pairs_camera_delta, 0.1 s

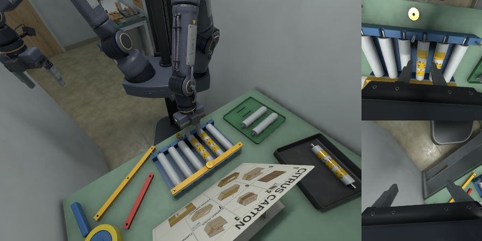R -490 -135 588, 10 62 78, 100 -5 -8, 110. L 53 52 662, 22 76 62, 83 -47 28, 39. Base. Camera 1454, -9 -62 -78

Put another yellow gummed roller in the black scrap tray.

R: position x=+0 y=+0 z=+0 rotation rx=-0.1 ry=+0.0 rz=+0.0 | L: position x=+3 y=+6 z=+11 rotation rx=-0.7 ry=+0.8 rz=-0.5 | base forward=+0 left=+0 turn_left=+0.0
